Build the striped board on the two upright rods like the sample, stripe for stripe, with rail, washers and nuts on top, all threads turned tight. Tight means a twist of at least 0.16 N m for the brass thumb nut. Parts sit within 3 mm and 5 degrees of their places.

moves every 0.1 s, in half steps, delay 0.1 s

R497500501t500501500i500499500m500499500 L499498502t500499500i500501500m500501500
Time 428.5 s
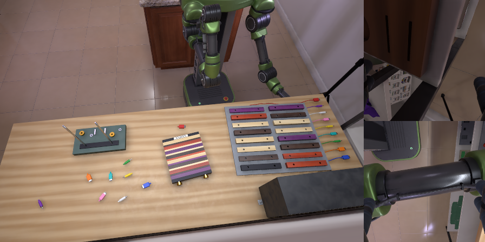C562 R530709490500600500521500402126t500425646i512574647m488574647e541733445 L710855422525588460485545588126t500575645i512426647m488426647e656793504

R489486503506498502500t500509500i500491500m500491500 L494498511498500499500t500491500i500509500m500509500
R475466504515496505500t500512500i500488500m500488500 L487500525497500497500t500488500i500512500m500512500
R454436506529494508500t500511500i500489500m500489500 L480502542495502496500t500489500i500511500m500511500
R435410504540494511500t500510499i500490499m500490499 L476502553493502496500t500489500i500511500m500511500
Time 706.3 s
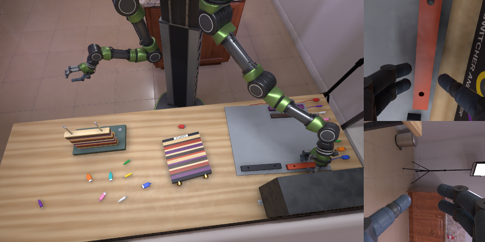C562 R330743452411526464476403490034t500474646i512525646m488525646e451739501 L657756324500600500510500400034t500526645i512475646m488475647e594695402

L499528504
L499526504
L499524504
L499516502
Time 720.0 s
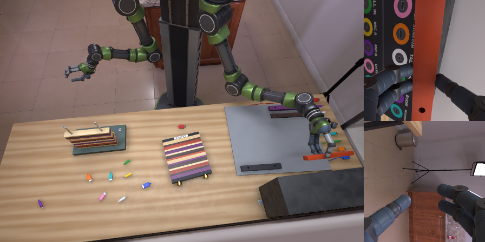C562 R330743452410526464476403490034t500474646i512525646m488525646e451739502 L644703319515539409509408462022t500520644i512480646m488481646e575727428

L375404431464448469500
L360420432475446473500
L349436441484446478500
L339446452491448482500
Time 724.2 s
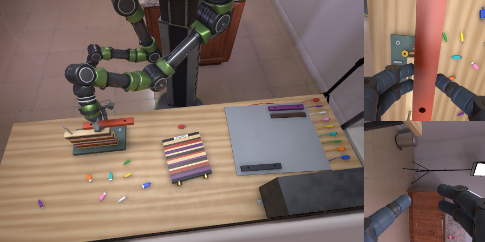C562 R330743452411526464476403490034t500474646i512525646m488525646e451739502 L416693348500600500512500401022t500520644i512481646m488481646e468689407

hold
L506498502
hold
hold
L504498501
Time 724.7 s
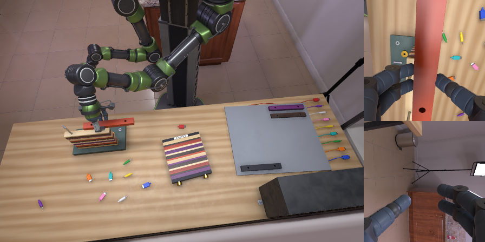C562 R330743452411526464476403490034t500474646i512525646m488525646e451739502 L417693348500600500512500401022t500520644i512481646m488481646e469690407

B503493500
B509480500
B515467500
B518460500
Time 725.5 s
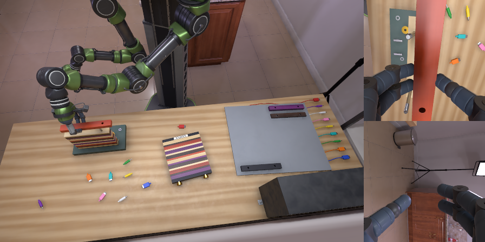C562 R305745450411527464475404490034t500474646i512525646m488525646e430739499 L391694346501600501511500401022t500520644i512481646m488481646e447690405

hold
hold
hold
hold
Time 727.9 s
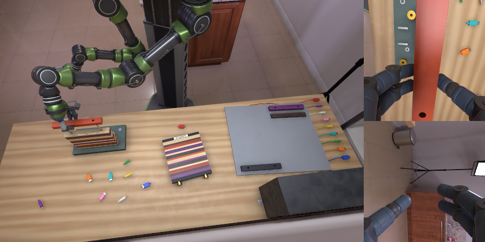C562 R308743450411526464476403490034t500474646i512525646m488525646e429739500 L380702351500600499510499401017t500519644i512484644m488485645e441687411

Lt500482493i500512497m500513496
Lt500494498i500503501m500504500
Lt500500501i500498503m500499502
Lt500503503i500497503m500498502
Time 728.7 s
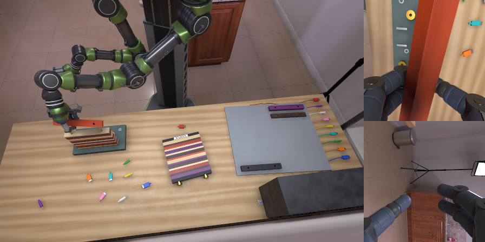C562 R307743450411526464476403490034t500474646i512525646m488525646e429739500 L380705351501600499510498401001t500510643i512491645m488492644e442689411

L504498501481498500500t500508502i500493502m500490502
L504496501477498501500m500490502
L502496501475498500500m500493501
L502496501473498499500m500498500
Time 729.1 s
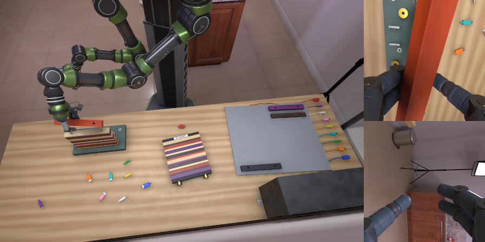C562 R308743450411526464476403490034t500474646i512525646m488525646e429739500 L380704351501599487511487401016t500517645i512485647m488483647e442692414

L502496501473498499500
L504496501473498499500
L504496501475498500500m500502499
L504498501477496501500
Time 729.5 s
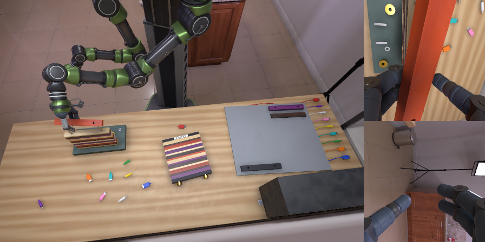C562 R307743450411526464476403490034t500474646i512525646m488525646e429739500 L380704350502596472512472405019t500518645i512484647m488481647e443697418

L503498499481496500500
L503498499487496500500
L503498499494498500500
Lm500502500
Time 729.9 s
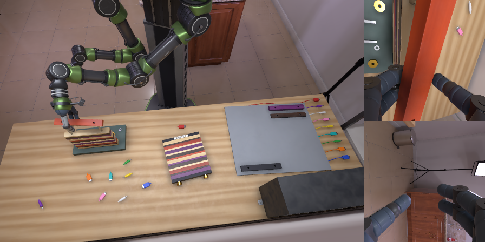C562 R308743450411526464476403490034t500474646i512525646m488525646e429739500 L380704350503592462514462409018t500518645i512483647m488482646e444700421

hold
hold
L504496501495500503500m500502500
L503494503491500503500
L503492503485500506500
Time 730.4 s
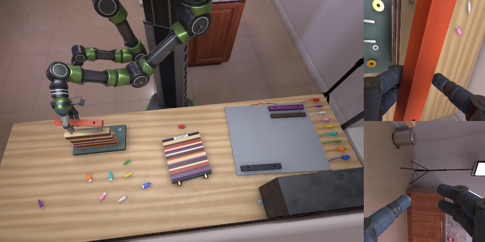C562 R307743450411526464476403490034t500474646i512525646m488525646e429739500 L380704350502592460514460409018t500518645i512483647m488483647e444701422

L503492503483500507500
L503492503481498506500
L503492503481498506500
L503490503479498506500
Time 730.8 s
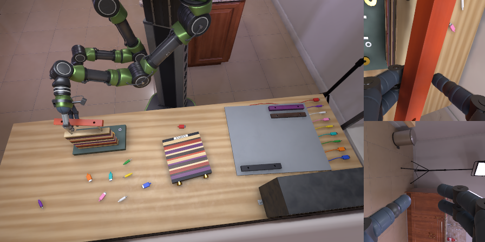C562 R308743450411526464476403490034t500474646i512525646m488525646e429739500 L380703350499588452516453413018t500518645i512483647m488483647e445704424

L503490503478498508500
L504490501478496508500
L504492499481494506500
L506494496485492506500
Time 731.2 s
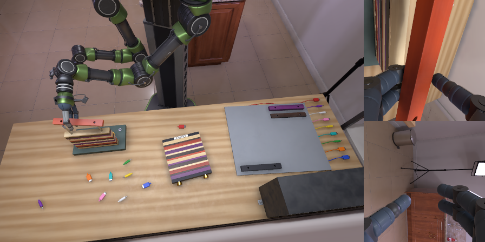C562 R308743450411526464476403490034t500474646i512525646m488525646e429739500 L380701350497581442519443420017t500518645i512483647m488484647e447708427

L504494493491488503500m500499500
L505496491495486503500m500500499
L503496491497484501500m500500499
L505498491498486499500m500501500
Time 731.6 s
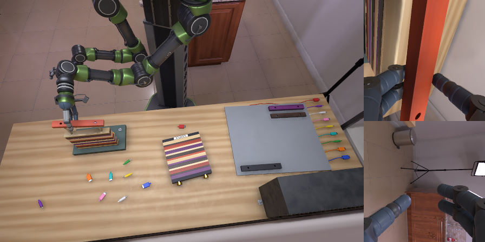C562 R308743450411526464476403490034t500474646i512525646m488525646e429739500 L380700348499577436525438425018t500518645i512483647m488483647e447708428

L504498493500490500500
L505498497500494500500
hold
hold
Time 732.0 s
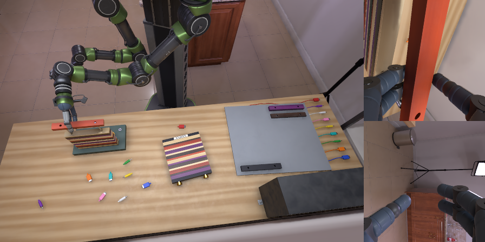C562 R307743450411526464476403490034t500474646i512525646m488525646e429739500 L380700347503577436530438427018t500518645i512483647m488482647e445705427

Lm500502499
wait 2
L501498503500502500500
L503498505500504500500
L502498507500506500500
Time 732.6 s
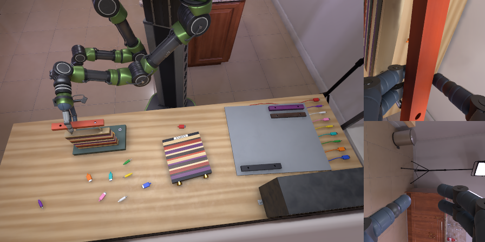C562 R307743450411526464476403490034t500474646i512525646m488525646e429739500 L380700347503577436530438427018t500518645i512483647m488483647e445705427

L502498507500508500500
L502498507500508500500
L502500507500506500500
L502500507500506500500
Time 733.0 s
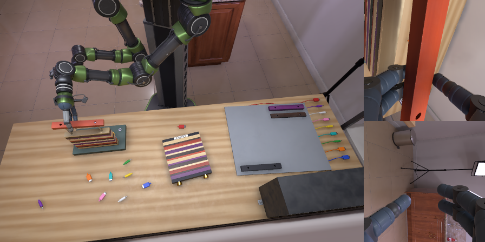C562 R308743450411526464476403490034t500474646i512525646m488525646e429739500 L380701348501577436527438426018t500518645i512483647m488483647e446707428

hold
L503498503
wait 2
L504500501
L504502501
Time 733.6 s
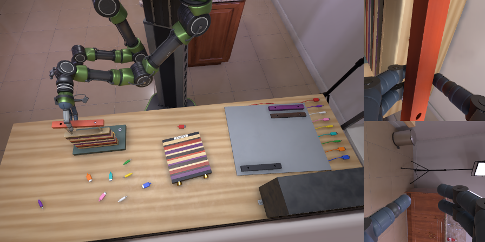C562 R308743450411526464476403490034t500474646i512525646m488525646e429739500 L380701348500577436525438426018t500518645i512483647m488483646e447708428

L503504503
L503504503m500501500
L503504503
L504504501
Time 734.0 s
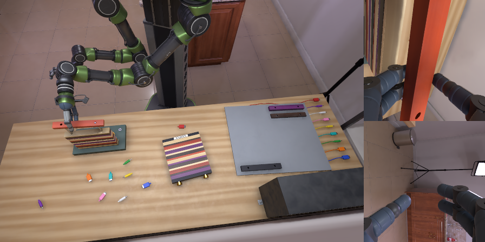C562 R307743450411526464476403490034t500474646i512525646m488525646e429739500 L380702348500577436525438426018t500518645i512483647m488483647e447708428

L504506501
L504508501
L504508501
L504508501
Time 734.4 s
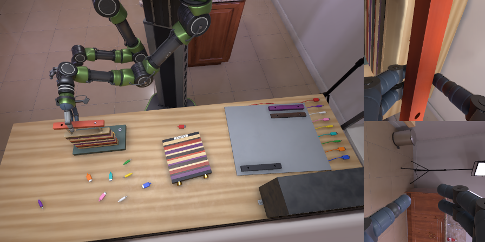C562 R307743450411526464476403490034t500474646i512525646m488525646e429739500 L380703348500577436525438426018t500518645i512483647m488483647e447709428

L502506501
hold
hold
Lm500502499
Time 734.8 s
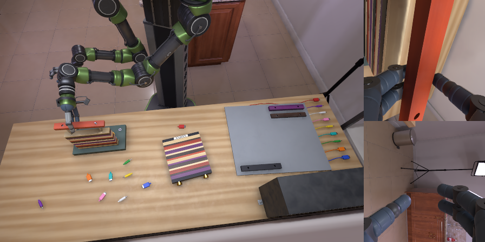C562 R308743450411526464476403490034t500474646i512525646m488525646e429739500 L380704348500577436525438426018t500518645i512483647m488483647e448709428

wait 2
L506500502499502497500
L509502503499502496500
L511506504498504493500
L511506504499504491500
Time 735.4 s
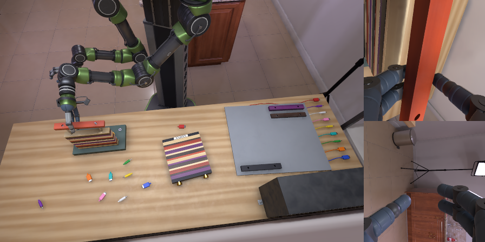C562 R307743450411526464476403490034t500474646i512525646m488525646e429739500 L380705348500577436524437426018t500518645i512483647m488484646e448710429

L511506504499504491500m500499500
L511506504499504491500
L511506504499504491500
L511508504497504489500
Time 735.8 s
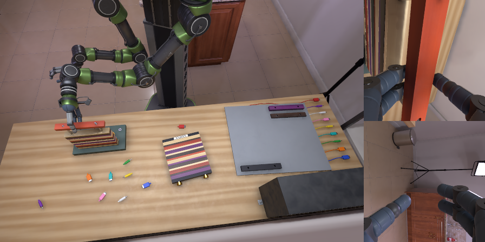C562 R308743450411526464476403490034t500474646i512525646m488525646e429739500 L382706349503576435519436426018t500518645i512483647m488483646e449711429

L511506504497504489500
L511506504497504491500
L512506502499504491500
L512506502499502491500
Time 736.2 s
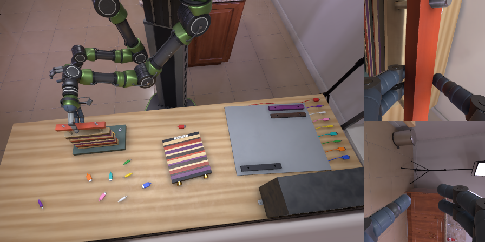C562 R308743450411526464476403490034t500474646i512525646m488525646e429739500 L383708349506575434512434426018t500518645i512483647m488483646e451713430

L510504501
hold
hold
Li500501499
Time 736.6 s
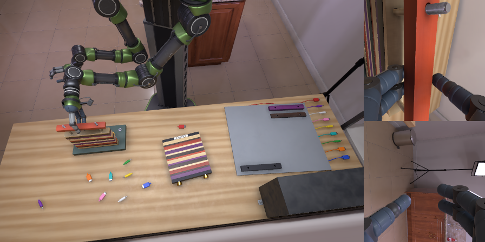C562 R308743450411526464476403490034t500474646i512525646m488525646e429739500 L385709349508574434509433426018t500518645i512483647m488483646e451714430

hold
hold
L503500503t500508500i500492499m500492500
L503504503i500490499
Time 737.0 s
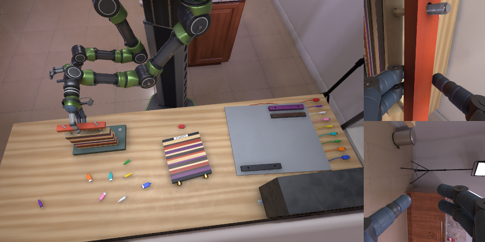C562 R307743450411526464476403490034t500474646i512525646m488525646e429739500 L385709349508574434509433426018t500518645i512483646m488483646e451714430

L503506503i500490499
L501506503i500493500
L501510503i500499501
L503514503i500502501
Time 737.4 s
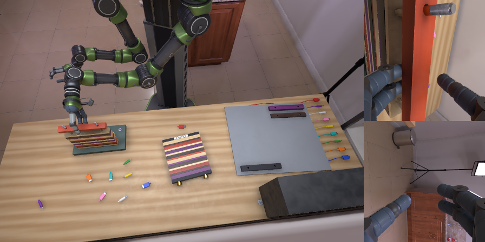C562 R308743450411526464476403490034t500474646i512525646m488525646e429739500 L385710349508574434509433426035t500526645i512472646m488475646e452714431

L503516505
L502514507
L501512509i500502500
L503508511
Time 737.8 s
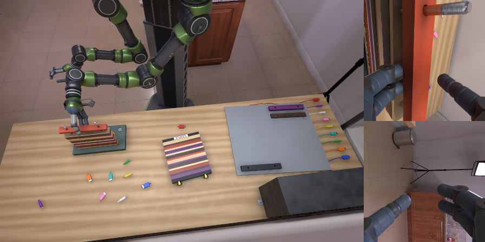C562 R308743450411526464476403490034t500474646i512525646m488525646e429739500 L385713350508574434509433426035t500526645i512474647m488475646e453715431

L502506513i500502500
L502504513
L502504513
L503504511
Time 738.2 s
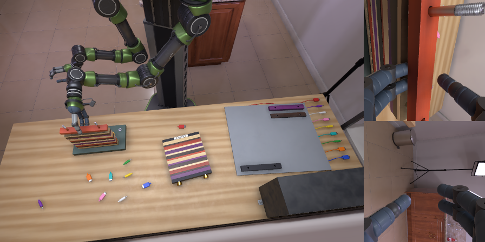C562 R308743450411526464476403490034t500474646i512525646m488525646e429739500 L384714352508574434509433426034t500526645i512475647m488475646e453716432

L503504511
L501504509
L501506509
L502506507
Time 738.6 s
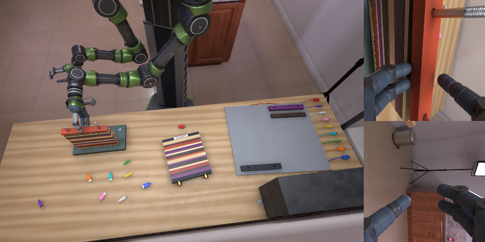C562 R308743450411526464476403490034t500474646i512525646m488525646e429739500 L384715353508574434509433426034t500526645i512475647m488475646e453716433

L501504509
Li500499500
L502500507
hold
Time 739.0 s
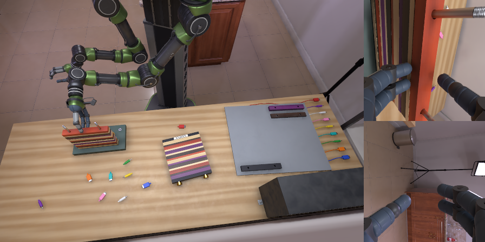C562 R308743450411526464476403490034t500474646i512525646m488525646e429739500 L384716354508574434509433426034t500526645i512475647m488475646e453717434

L503498503
hold
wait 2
L504496501502500501500
L502490501510502501500
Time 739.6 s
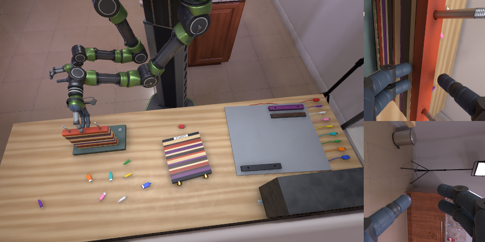C562 R308743450411526464476403490034t500474646i512525646m488525646e429739500 L384716355508574434509433426034t500526645i512475647m488475646e454717434

L503480499522502503500
L503468497539500504500
L504458495551500506500
L504450495559500507500
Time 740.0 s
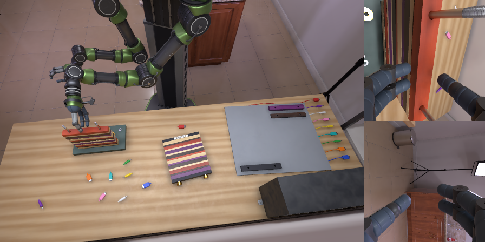C562 R308743450411526464476403490034t500474646i512525646m488525646e429739500 L384713355507584446510445417034t500526645i512474647m488475646e452714431

L504446495565500507500
L503448497563500506500
L503452497559502507500
L505460497546502507500
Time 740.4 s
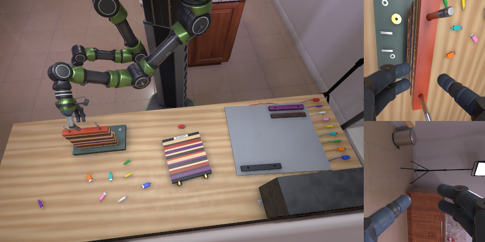C562 R307743450411526464476403490034t500474646i512525646m488525646e429739500 L384705354503598480512479403034t500526645i512474647m488475646e445701420

L504470499536500506500
L504482501
L504490501510500501500
hold
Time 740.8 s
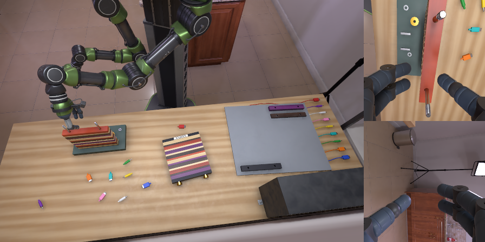C562 R308743450411526464476403490034t500474646i512525646m488525646e429739500 L384701354500600499512499401034t500526645i512474647m488475646e443692412

hold
hold
L511494474486502497500
L521490444470504496500
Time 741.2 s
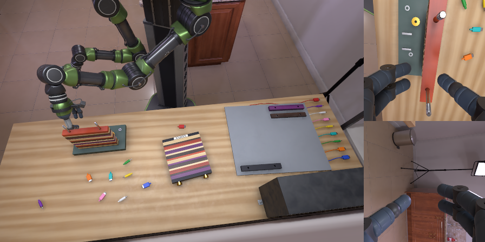C562 R308743450411526464476403490034t500474646i512525646m488525646e429739500 L384701354500600500511500401034t500526645i512474647m488475646e443692412

L537496403451506494500
L553506374437506494500
L568508354429504493500
L579504347425504496500
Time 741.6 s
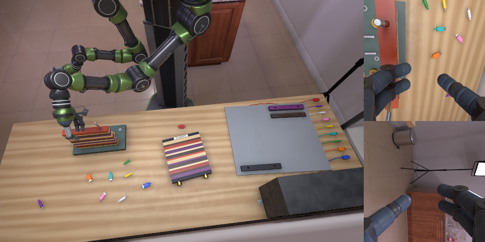C562 R307743450411526464476403490034t500474646i512525646m488525646e429739500 L392701333504594466508466406034t500526645i512474647m488475646e449699411

L589496348427506499500
L599490354426508501500
L610484362427510503500
L620480367430514506500
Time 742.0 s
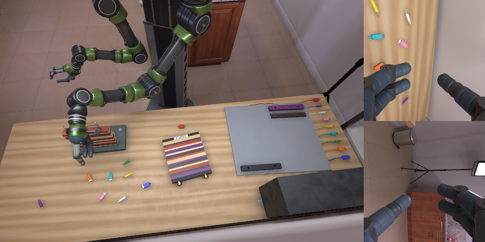C562 R308743450411526464476403490034t500474646i512525646m488525646e429739499 L405700309503575434504434425034t500526645i512474647m488475646e458708410

L632478377434520509500
L642478390437524511500
L656484407445530513500
L666490425453536516500
